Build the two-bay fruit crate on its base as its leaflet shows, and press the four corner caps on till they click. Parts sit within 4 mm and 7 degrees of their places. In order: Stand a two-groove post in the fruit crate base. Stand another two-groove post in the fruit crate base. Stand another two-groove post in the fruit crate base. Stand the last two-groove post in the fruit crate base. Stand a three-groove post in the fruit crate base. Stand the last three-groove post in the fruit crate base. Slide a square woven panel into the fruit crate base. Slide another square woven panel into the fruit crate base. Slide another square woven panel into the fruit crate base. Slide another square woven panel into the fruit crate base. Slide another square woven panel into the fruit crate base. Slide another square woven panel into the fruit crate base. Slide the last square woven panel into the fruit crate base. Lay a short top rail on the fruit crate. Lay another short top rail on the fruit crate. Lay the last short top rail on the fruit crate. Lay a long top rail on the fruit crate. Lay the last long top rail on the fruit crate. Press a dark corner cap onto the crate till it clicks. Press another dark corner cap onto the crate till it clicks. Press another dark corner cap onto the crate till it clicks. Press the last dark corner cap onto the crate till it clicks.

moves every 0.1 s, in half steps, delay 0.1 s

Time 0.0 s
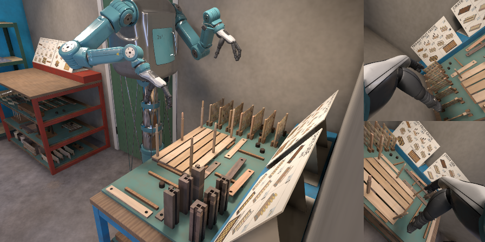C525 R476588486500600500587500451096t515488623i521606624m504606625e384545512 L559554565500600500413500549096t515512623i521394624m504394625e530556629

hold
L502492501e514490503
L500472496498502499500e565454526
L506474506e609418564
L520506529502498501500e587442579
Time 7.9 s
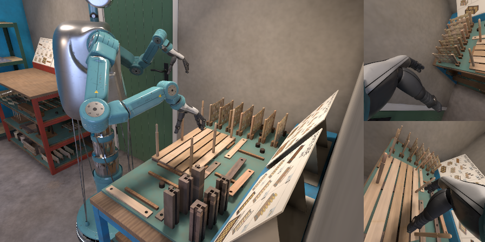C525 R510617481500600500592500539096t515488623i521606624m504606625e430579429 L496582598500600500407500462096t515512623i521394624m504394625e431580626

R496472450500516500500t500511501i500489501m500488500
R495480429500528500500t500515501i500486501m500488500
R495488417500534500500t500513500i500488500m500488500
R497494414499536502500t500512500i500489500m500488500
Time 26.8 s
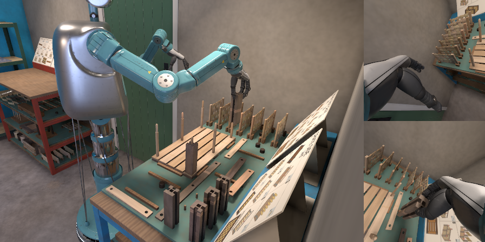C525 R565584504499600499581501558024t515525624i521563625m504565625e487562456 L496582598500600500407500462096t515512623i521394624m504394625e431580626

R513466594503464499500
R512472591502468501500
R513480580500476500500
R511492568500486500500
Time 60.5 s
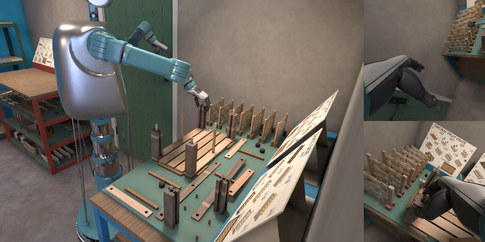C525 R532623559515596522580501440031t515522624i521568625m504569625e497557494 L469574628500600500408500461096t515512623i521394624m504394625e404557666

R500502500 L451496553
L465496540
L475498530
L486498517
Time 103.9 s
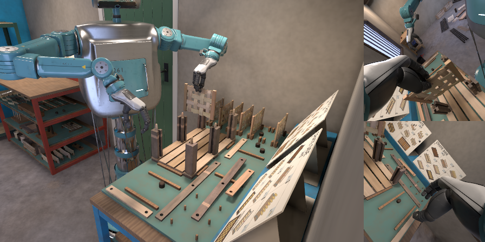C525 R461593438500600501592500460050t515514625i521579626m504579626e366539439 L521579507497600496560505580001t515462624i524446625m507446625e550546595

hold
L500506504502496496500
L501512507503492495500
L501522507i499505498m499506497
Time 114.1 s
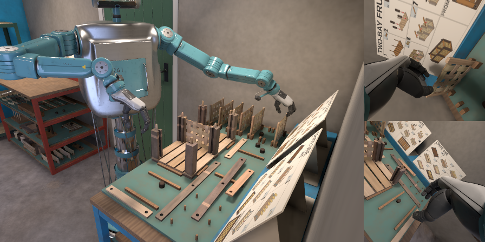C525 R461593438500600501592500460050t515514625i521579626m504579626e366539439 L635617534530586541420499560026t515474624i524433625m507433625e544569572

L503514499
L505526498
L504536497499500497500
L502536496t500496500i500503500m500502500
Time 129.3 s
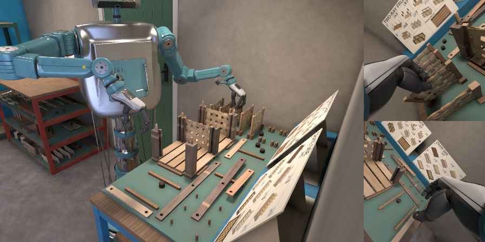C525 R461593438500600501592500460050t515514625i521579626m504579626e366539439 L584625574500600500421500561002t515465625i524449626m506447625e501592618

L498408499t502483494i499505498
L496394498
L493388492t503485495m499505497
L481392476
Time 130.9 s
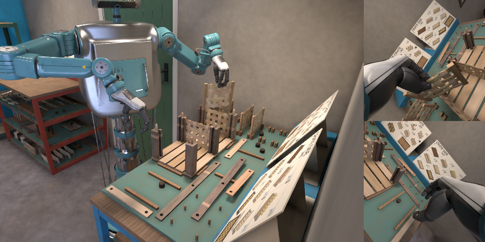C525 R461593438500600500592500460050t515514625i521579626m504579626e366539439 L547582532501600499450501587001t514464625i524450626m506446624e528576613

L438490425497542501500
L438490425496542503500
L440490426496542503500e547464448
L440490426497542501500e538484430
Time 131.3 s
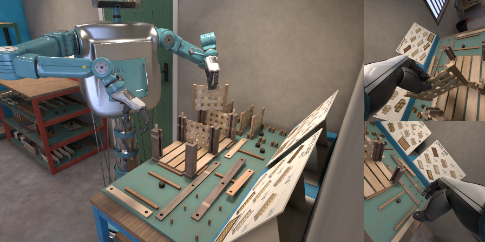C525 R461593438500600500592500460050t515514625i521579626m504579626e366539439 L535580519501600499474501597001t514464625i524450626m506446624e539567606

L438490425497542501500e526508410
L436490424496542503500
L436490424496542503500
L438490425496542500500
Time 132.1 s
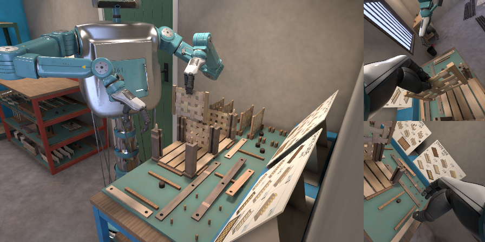C525 R461593438500600500592500460050t515514625i521579626m504579626e366539439 L508576487498600497536503593001t514464625i524450626m506446624e543570566

L440496431497538501500
L444504435498530499500
L451512444498520499500
L466520461497512501500
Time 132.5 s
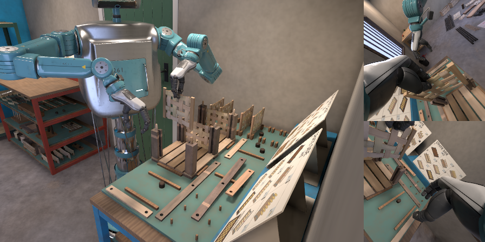C525 R461593438500600501592500460050t515514625i521579626m504579626e366539439 L496576473498600497557504582001t515464625i524450626m506446624e538570548

L482524479
L493516492
L499506497500500500500
L500500500
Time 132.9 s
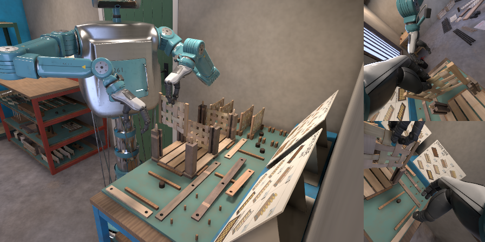C525 R461593438500600501592500460050t515514625i521579626m504579626e366539439 L492580469497600496560505580001t515464625i524450626m506446624e534572543

hold
hold
L500500500498490499500
L501502503499482497500
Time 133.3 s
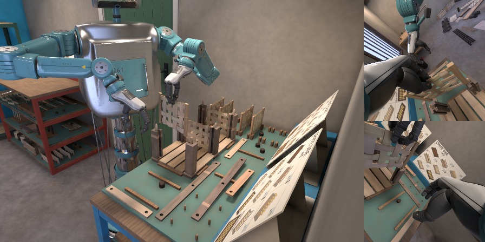C525 R461593438500600501592500460050t515514625i521579626m504579626e366539439 L492580469497600496560505580001t515464625i524450626m506446624e534572543

L501504503499478497500
L501502503497478496500
L499500502499486497500
hold
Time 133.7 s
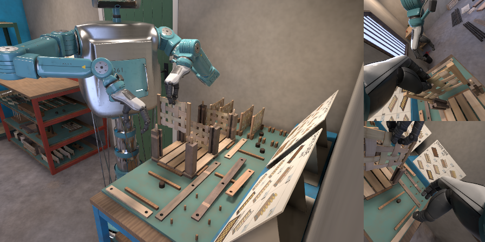C525 R461593438500600501592500460050t515514625i521579626m504579626e366539439 L492580469500600495549505587001t515464625i524450626m506446624e534573544

hold
hold
L501502498
L501506498
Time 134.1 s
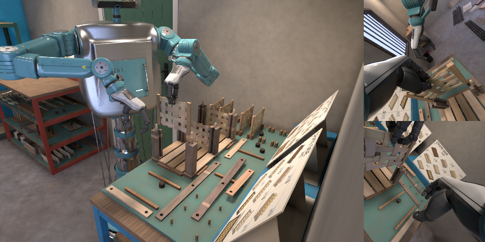C525 R461593438500600501592500460050t515514625i521579626m504579626e366539439 L492580470501600495547504588001t515464625i524450626m506446624e534573544

L501518498
L503530499
L502532501
L500524500
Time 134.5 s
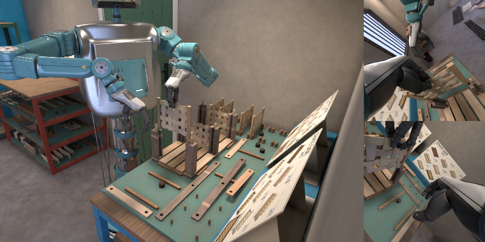C525 R461593438500600501592500460050t515514625i521579626m504579626e366539439 L493585469501600495547504588001t515464625i524450626m506446624e534574546

Lt506483494m500505498
L500504500
hold
hold
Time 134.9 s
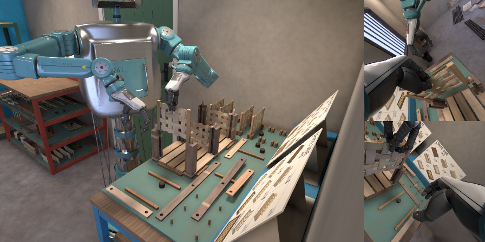C525 R461593438500600501592500460050t515514625i521579626m504579626e366539439 L492587469501600495547504588001t515464625i524450626m506446625e533576547

hold
L498502499500502500500
L498504499
L498506499500502500500
L498506499
L500508500
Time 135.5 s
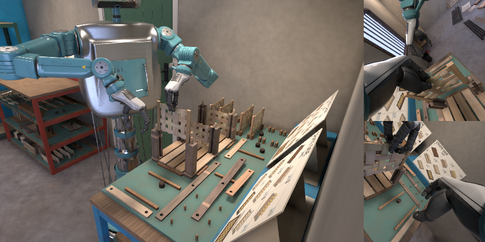C525 R461593438500600501592500460050t515514625i521579626m504579626e366539439 L492588469501600495548504588001t515464625i524450626m506446625e533576547

L500508500
L500512500
L500514500
hold
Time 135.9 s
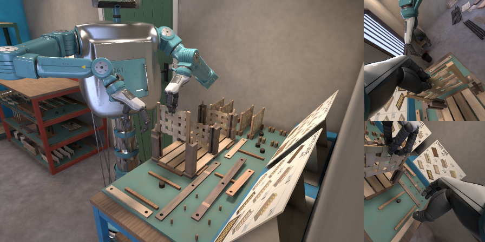C525 R461593438500600501592500460050t515514625i521579626m504579626e366539439 L492590469501600495548504588001t515464625i524450626m506446625e533577548

hold
L500500500
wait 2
L500514500
L502532501
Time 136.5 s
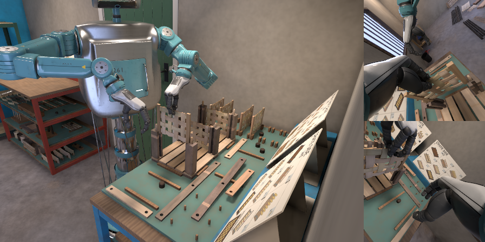C525 R461593438500600501592500460050t515514625i521579626m504579626e366539439 L492591469501600495548504588001t515464625i524450626m506446625e533577548

L501556503e487528525
L501574503
L499584502
L502586501498500499500
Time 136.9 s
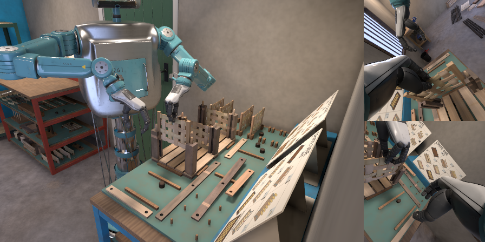C525 R461593438500600501592500460050t515514625i521579626m504579626e366539439 L492602469500600495548504588001t515464625i524449626m506446625e531582553

L502578501
L500566500
L500550500
L500536500
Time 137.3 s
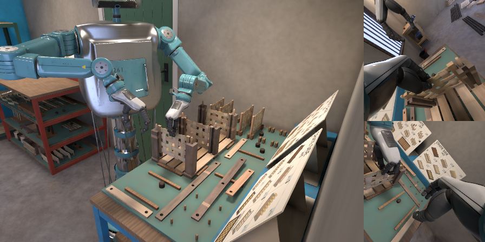C525 R461593438500600501592500460050t515514625i521579626m504579626e366539439 L493618469501600494548505588001t515464625i524449626m506446625e528587558

L500522500
L500514500
L500506500
hold
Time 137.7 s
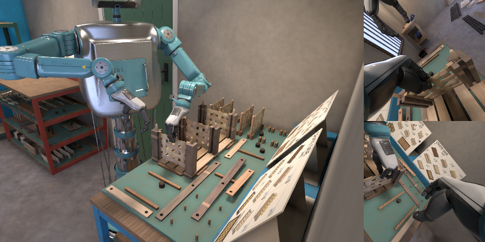C525 R461593438500600501592500460050t515514625i521579626m504579626e366539439 L492623469501600494548505588001t515464625i524449626m506446625e526589560

hold
Lt503491498i499502500m500503499
Lt500501500i500499500m500501500
Li500499500m500499500
Lt500502499i500499500m500498499
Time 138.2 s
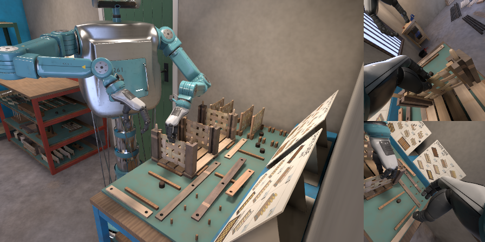C525 R461593438500600501592500460050t515514625i521579626m504579626e366539439 L492623469501600494548505587003t515465625i524448626m507446625e526589559

Lt500501500i500498501m500497500
Lt500502500i500497500m500497500
Lt500505500i500488501m500494500
Lt500503499i500491499m500496500
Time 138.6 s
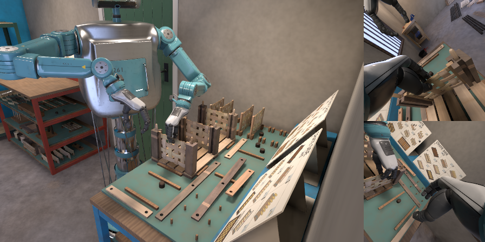C525 R461593438500600501592500460050t515514625i521579626m504579626e366539439 L492624469501600494548505588008t515467625i524446626m507442625e526589560

Lt500501500i500494499
Lt500499500i500500499m500499501
L500490500t500504500i500496499m500495500
L500472500t500505500i500495500m500494500
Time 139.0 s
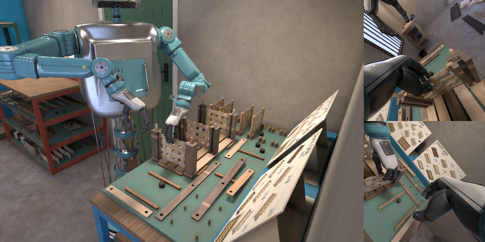C525 R461593438500600501592500460050t515514625i521579626m504579626e366539439 L492624469501600494548505588016t515469624i524438626m507439625e526589560

L500454500
L500442500
L500444500
L500456500
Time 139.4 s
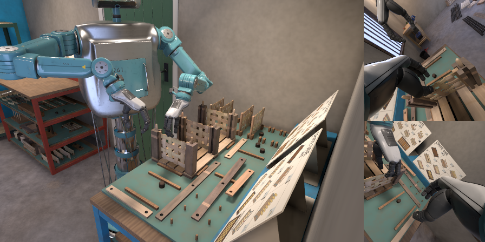C525 R461593438500600501592500460050t515514625i521579626m504579626e366539439 L493614469501600494548505588026t515474624i524433626m507433625e528587558

L500472500
L500486500
hold
hold
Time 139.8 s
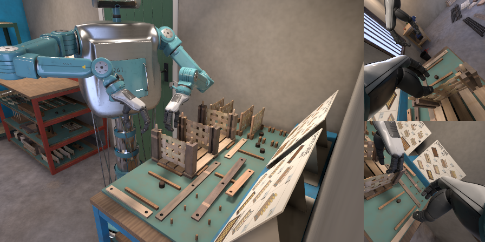C525 R461593438500600501592500460050t515514625i521579626m504579626e366539439 L492609470501600494548505588026t515474624i524433626m507433625e530584556

hold
Le488512498
Le465532497
Le447546494
Le439546492
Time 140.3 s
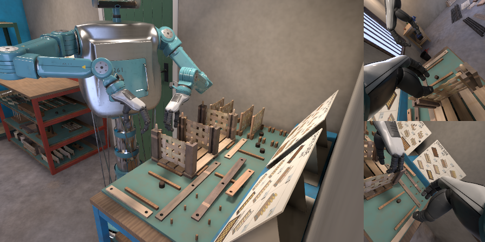C525 R461593438500600501592500460050t515514625i521579626m504579626e366539439 L493608469501600494548505588026t515474624i524433626m507433625e526587555

Le433542489
Le431538485
Le449526488
hold
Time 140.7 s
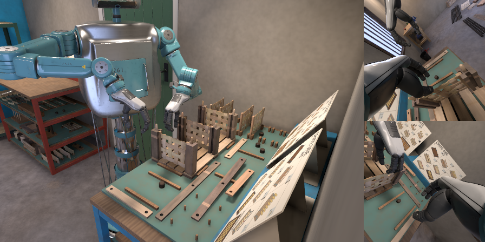C525 R461593438500600501592500460050t515514625i521579626m504579626e366539439 L492608469500600494548505587026t515474624i524433626m507433625e513596553

hold
hold
hold
L509486509
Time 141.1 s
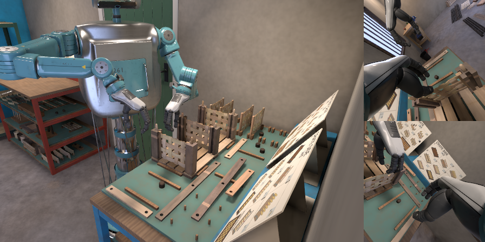C525 R461593438500600501592500460050t515514625i521579626m504579626e366539439 L492609469501600494548505588026t515474624i524433626m507433625e510598553

L520474518500498500500
L540472535500492500500
L556478551502486501500
L571486566502478501500
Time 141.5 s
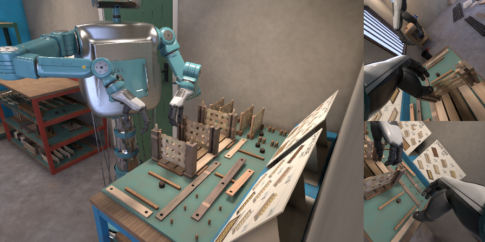C525 R461593438500600501592500460050t515514625i521579626m504579626e366539439 L497604473501600494546505589026t515474624i524433626m507433625e513597555

L577494572502472501500e515504572
L581500574502468501500e509504575
L581502574502466501500e508502577
L581502574502466501500e508498577
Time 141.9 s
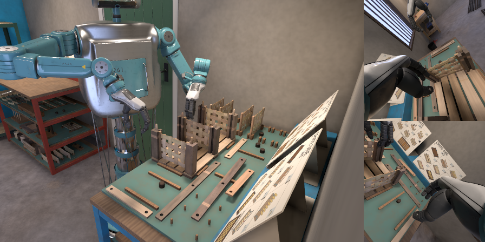C525 R461593438500600501592500460050t515514625i521579626m504579626e366539439 L514603489501600495526505596026t515474624i524433626m507433625e517597569

L581502574502466501500e504496573
L581502574502466501500e499494568
L580502575503466499500e495494563
L581502574503464499500
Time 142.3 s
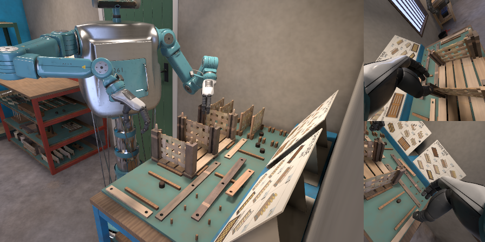C525 R461593438500600501592500460050t515514625i521579626m504579626e366539439 L531603504501600496502504600026t515474624i524433626m507433625e518597585

L581504574502464501500
L581504574502466501500
L581502574504466500500
L581500574503466499500
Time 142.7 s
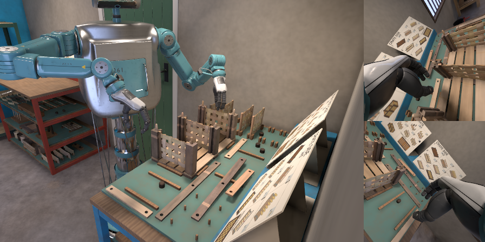C525 R461593438500600501592500460050t515514625i521579626m504579626e366539439 L548604520501600497477503597026t515474624i524433626m507433625e516595596

L581502574502466501500e491496525
L578504574502466501500
L579502573502466501500
L581502574503466499500
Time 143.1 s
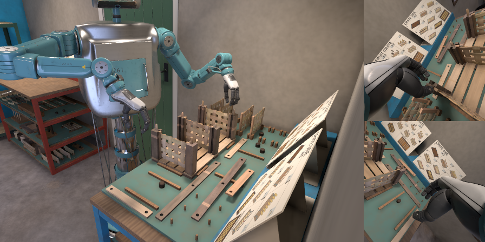C525 R461593438500600501592500460050t515514625i521579626m504579626e366539439 L563604533500600498457502590026t515474624i524433626m507433625e515594602

L582502575503466499500
L581504574503466499500
L579508573502466501500
L575518568502468501500
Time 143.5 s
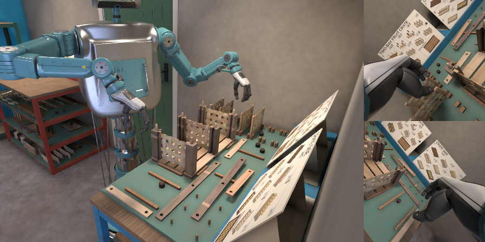C525 R461593438500600501592500460050t515514625i521579626m504579626e366539439 L580604548500600499436501577026t515474624i524433626m507433625e516591605

L567528561503472499500
L551538548503480499500
L536546534501488498500
L520544518
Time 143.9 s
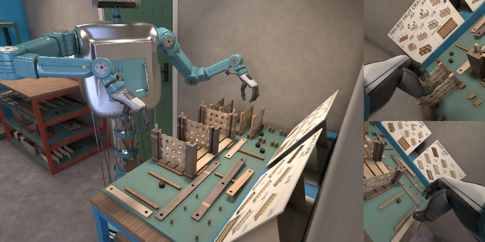C525 R461593438500600501592500460050t515514625i521579626m504579626e366539439 L594610561499600500422499563026t515474624i524433626m507433625e518590606

L508536507501498498500
L502522501
hold
hold
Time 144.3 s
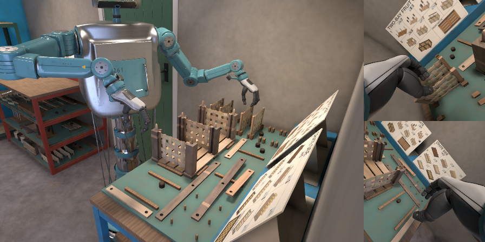C525 R461593438500600501592500460050t515514625i521579626m504579626e366539439 L597617563500600500421500561026t515474624i524433626m507433625e516591606

hold
L499510502
L500522504500502500500
L501532503
L499534502t500497500i500504500m500502500
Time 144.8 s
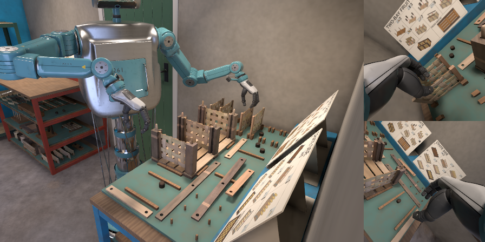C525 R461593438500600501592500460050t515514625i521579626m504579626e366539439 L597619563500600500421500561026t515474624i524433626m507433625e516592606

L500532500t500495500i500505500m500505500
L500526500t500498500i500502500m500502500
L500518500t501495499i499503499m500502499
L500510500t500499500i500501500m500501500
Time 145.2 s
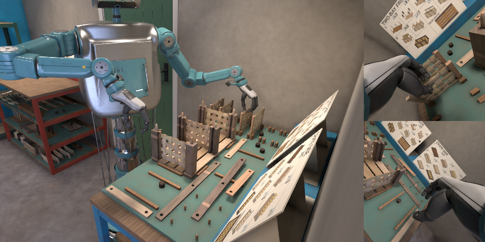C525 R461593438500600501592500460050t515514625i521579626m504579626e366539439 L597626564500600500421500562019t515470624i524437626m507436625e514593605

Lt500498500i500503500
Lt501494498i499504499m500503499
L500500500t500499500i500502500m500501500
Lt500498500i500504500m500504500
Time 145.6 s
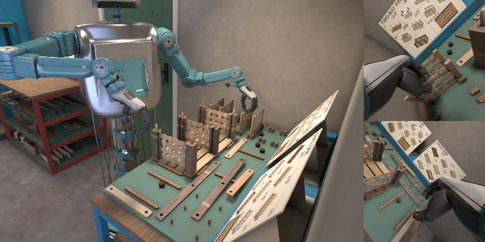C525 R461593438500600501592500460050t515514625i521579626m504579626e366539439 L597627564500600500421500562011t516466623i523441625m507438624e514593605

Lt499500501m500503501
Lt500498501i500505500m500504501
Lt500497500i500505500m500504500
Lt500496500i500505500m500505500
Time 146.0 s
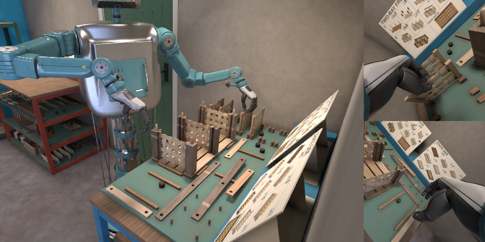C525 R461593438500600501592500460050t515514625i521579626m504579626e366539439 L597627564500600500421500562007t515465624i524445625m507442626e514593605

Lt500497500i500503500m500506500
Lt500501500i500500499m500505500
Lt500495499i499504499m500501499
Lt501489497i498506498m499502498
